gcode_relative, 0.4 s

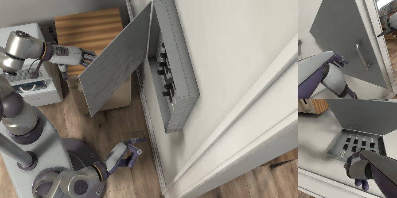R 379 -292 1262, 74 -51 -45, 58 81 4, 0, tips 36 86 103, 29 124 132, 6 27 83, -11 25 77. L 327 87 1265, 20 -22 -95, -92 30 -26, 106, tips 17 12 136, 28 -115 137, 5 -116 138, -18 -116 134. Camera 237 -472 2552, 19 27 -94, 89 -46 5

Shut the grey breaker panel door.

T1 G91 G1 X-0.4 Y-0.4 Z-0.1
T2 G91 G1 X2.5 Y-7.9 Z0.0 A-0.4 B-0.4 C-0.5 S105.6
